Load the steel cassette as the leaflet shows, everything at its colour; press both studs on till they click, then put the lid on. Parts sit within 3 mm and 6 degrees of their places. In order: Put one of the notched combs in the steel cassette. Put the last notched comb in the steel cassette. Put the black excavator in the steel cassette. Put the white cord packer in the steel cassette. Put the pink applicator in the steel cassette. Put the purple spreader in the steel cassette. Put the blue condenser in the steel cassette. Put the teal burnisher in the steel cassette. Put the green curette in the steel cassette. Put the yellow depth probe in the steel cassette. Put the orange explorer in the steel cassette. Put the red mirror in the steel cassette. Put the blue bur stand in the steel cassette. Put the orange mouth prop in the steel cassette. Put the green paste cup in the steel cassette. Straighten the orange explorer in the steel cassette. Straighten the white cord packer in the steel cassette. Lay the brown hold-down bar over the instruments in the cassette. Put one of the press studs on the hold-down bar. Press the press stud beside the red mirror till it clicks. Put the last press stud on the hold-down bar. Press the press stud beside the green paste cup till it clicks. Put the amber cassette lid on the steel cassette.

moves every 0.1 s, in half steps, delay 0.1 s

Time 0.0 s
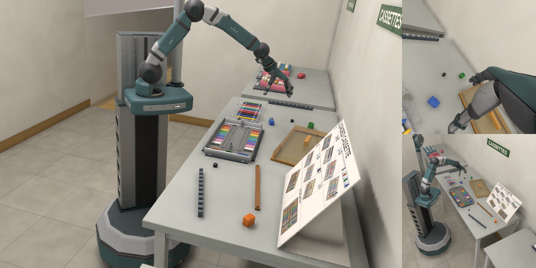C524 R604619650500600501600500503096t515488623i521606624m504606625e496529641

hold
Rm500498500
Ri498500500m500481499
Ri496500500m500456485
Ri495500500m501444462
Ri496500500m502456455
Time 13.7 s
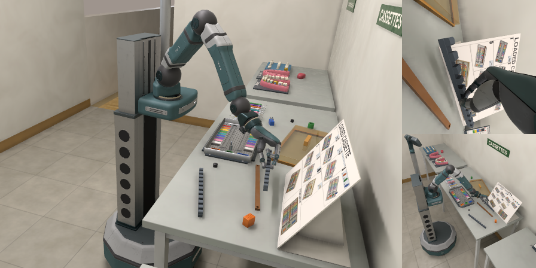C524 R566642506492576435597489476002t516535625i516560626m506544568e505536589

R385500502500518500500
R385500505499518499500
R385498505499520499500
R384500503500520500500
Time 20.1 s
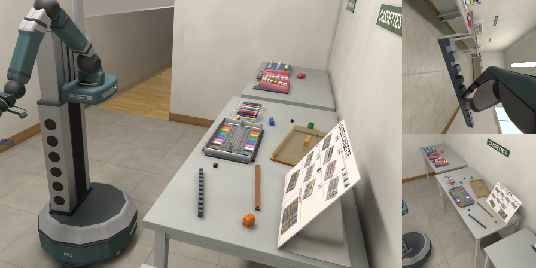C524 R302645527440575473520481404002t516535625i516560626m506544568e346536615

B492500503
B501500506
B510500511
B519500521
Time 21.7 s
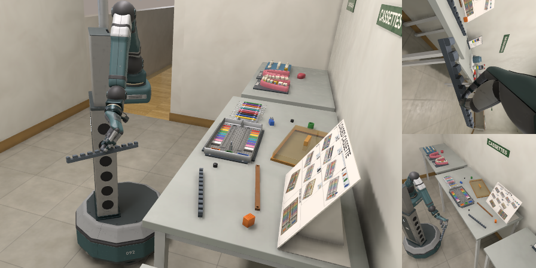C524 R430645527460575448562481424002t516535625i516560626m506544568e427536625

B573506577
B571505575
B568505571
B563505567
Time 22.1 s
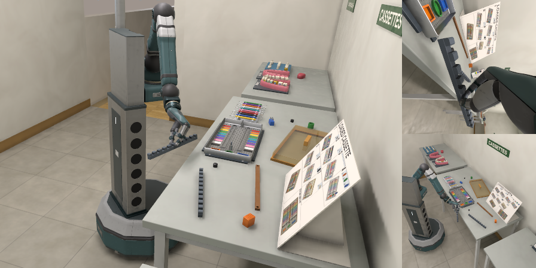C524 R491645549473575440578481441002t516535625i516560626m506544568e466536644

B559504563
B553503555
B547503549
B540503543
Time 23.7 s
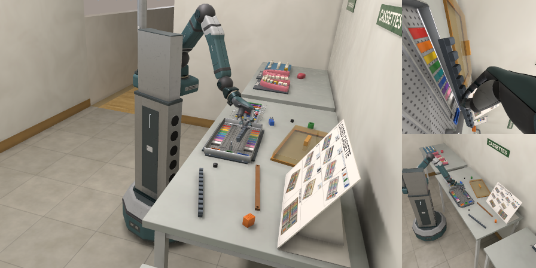C524 R561645599492575435592481467002t516535625i516560626m506544568e509536682

R503510514499496501500 B500500500
R507520530496494501500
R510526535496492501500
R509526531496492501500
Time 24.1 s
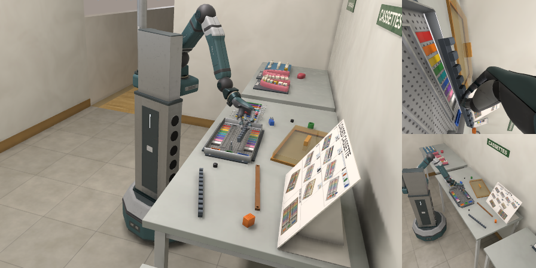C524 R562647602493574433593481469002t516535625i516560626m506544568e510536682

R504532518
R501534507
R501534501
R501528501
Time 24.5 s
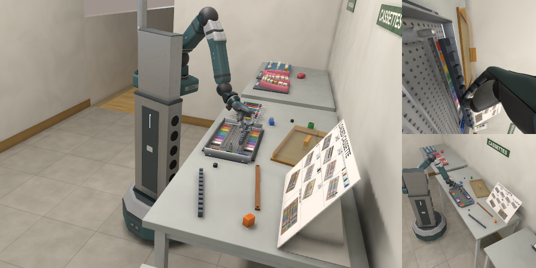C524 R563653606495573432594481473002t516535625i516560626m506544568e513539680

R501516504
R500506506
R499502507
R497502503
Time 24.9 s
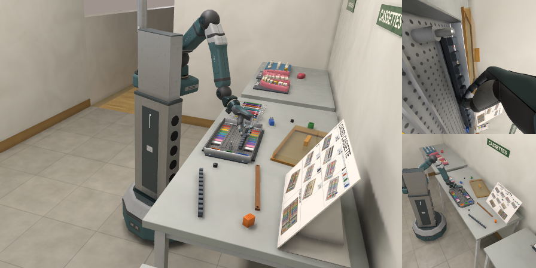C524 R563657607495573432594481473002t516535625i516560626m506544568e515542678

R496502501
R494502500501500501500
R499502499510500510500
R504502496517498517500
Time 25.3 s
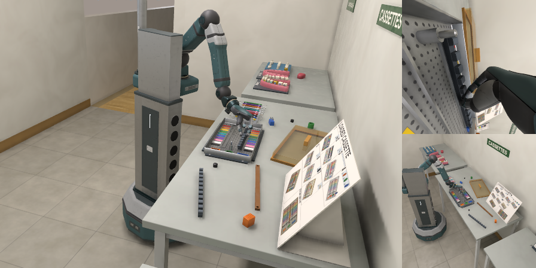C524 R562657607495573432594482473002t516535625i516560626m506544568e514542678

R506502494523498520500
R506504494523498520500
R506504497516498513500
hold
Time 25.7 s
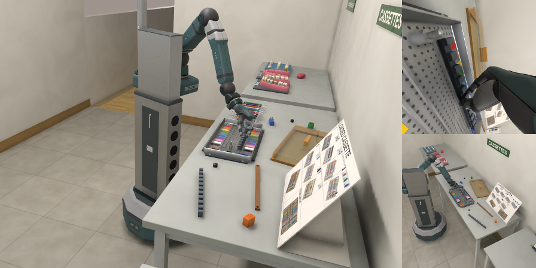C524 R563658607486581443596498473003t516534625i516560626m506544568e513540680

hold
hold
R501492499
R501480499
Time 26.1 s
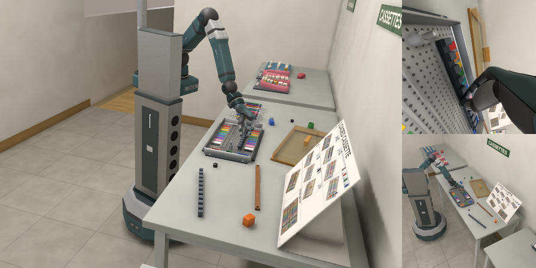C524 R563658607484582445596500473003t515534625i516559626m506544568e513539680

R500466500500500500500
R499460501
R500462500
R500470500
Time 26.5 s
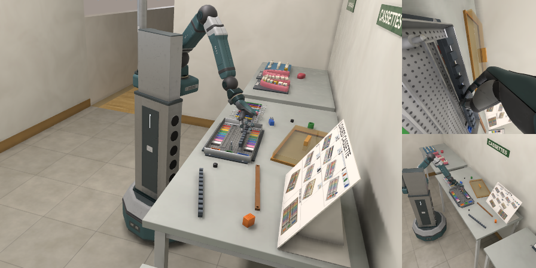C524 R563652607484582445596501473003t516534625i516560626m506544568e511536683

R501482499
hold
hold
hold
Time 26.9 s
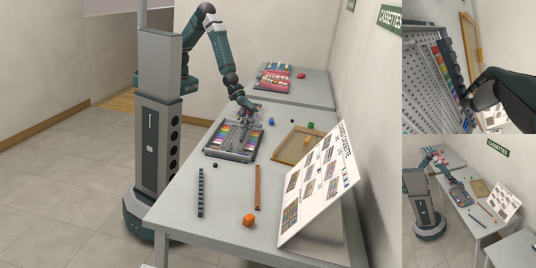C524 R563648607484582445596501473003t516534625i516560626m506544568e510534685

R499506501497500497500
R500518503494502494500
R500532503494502494500
R501540501496500496500
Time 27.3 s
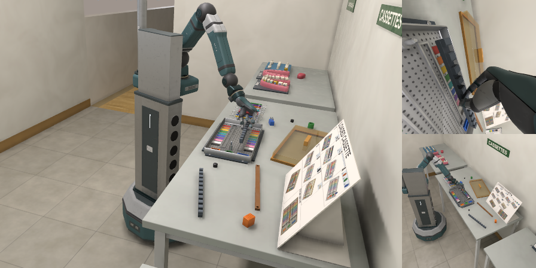C524 R563649607485581443596498473003t516534625i516560626m506544568e510535684

R501536501497500497500
R500526500
R499514499
R497506494
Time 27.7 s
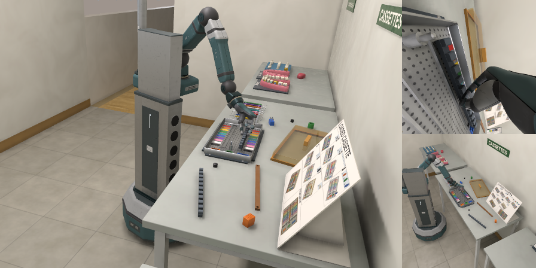C524 R564657607487580442596495472003t516534625i516560626m506544568e513539680

R497502497500502500500
R496502499
R494502500t499505498
R494502503501500501500
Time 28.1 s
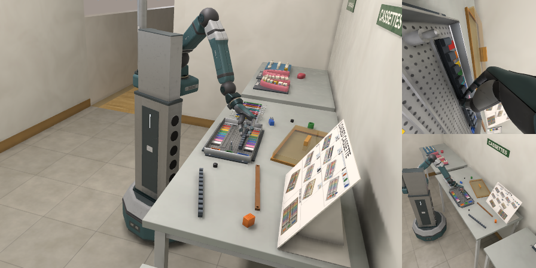C524 R563657606487580442596495472003t516534625i516560626m506544568e513540680

R500502500510500510500
R504502496518498516500
R507502496523498520500
R507502496523498520500
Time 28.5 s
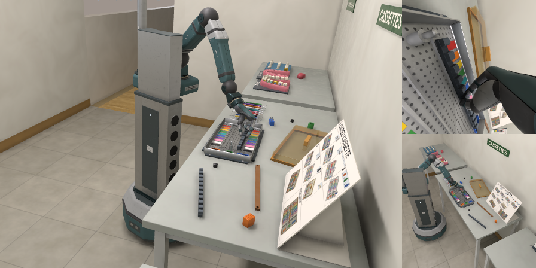C524 R563658607482583447596503472002t515535624i516560626m506544568e513539680

R506502497516498513500
hold
hold
hold
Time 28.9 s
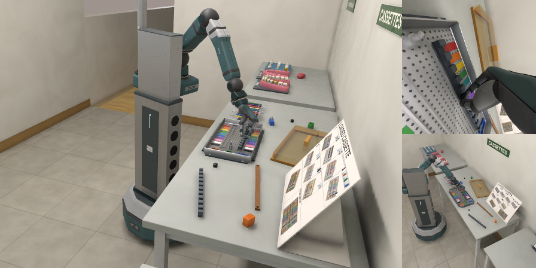C524 R563659606475586456596514474002t515535624i516560626m506544568e514540679

Rt500503499i500497499
Rt501500500i501500500
Rt500498500i500502500
Rt500496500i500504500
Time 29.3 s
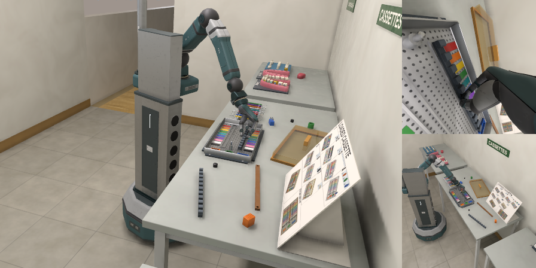C524 R563659606475586456596514474004t515534624i516560626m506544568e514540679

Rt500495500i499505500
hold
Rt500498500m500500502
Rm500499503
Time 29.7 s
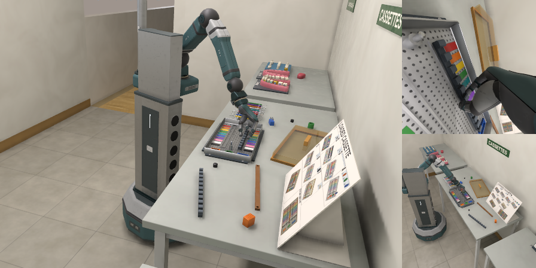C524 R563659606475586456596514474011t515529624i515565626m507544569e514540679

R500490500i500500499m500499504
R500476500
R500460506503504497500i500499500m500500502
R501448516507510493500m500501502
R507454533511516489500
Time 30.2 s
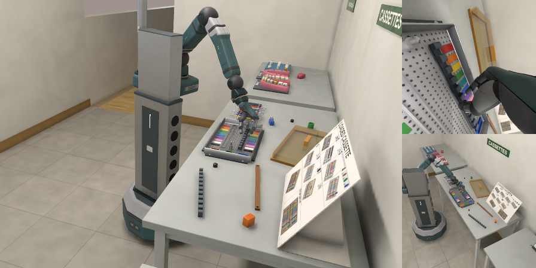C524 R563654607475587457595514473010t515529624i515565625m507543572e512538681

R511472548516522484500
R513488561517524483500
R516496566518524482500
R516498569518522482500
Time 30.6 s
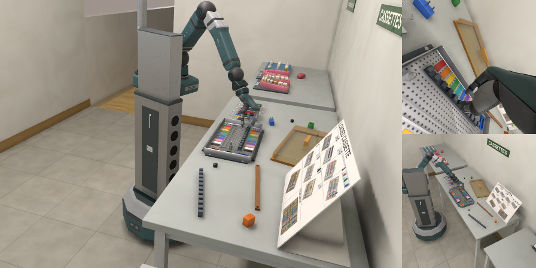C524 R566648616480593469592507461011t515529624i515565626m507544574e510532688

R516500569518522482500
R516498569518522482500
R516500572520522483500
R514498568518522484500
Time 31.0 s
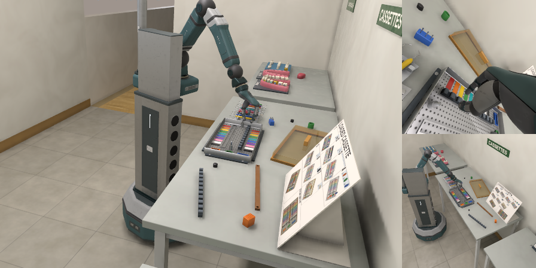C524 R569648631489598484585501447011t515529624i515565626m507544574e509529694

R514500562517520486500
R513500552514516489500
R510502538511512491500
R507500524507508496500
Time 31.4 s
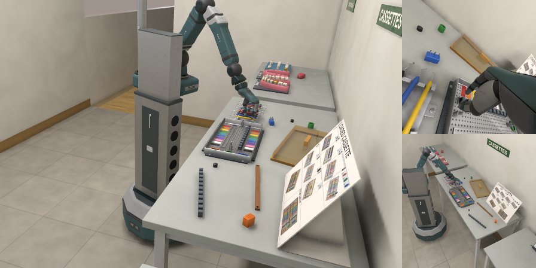C524 R572648644498600497577500436011t515529624i515565626m507544574e509526699

hold
hold
R500500500500500500500
hold
B499500500
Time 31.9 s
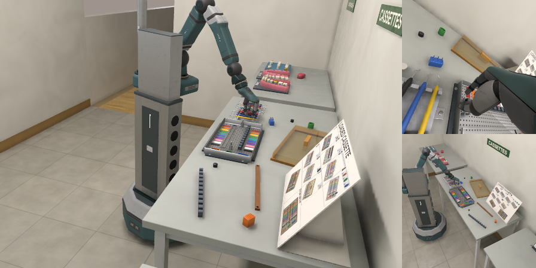C524 R573648647500600500574500433011t515529624i515565626m507544574e509526700

B496500502
B491500504
B486500506
B481500508
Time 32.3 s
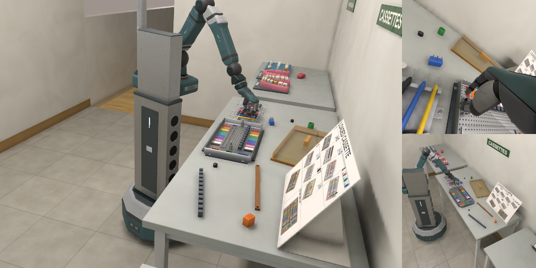C524 R572648646500600500575500433011t515529624i515565626m507544574e508526699

B476500510
B471500512
B467499514
B463499516
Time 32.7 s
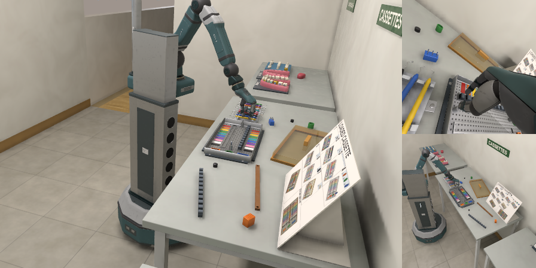C524 R568648641500600500576500435011t515529624i515565626m507544574e502526692

B459499516
B454499516
B450499518
B447499520
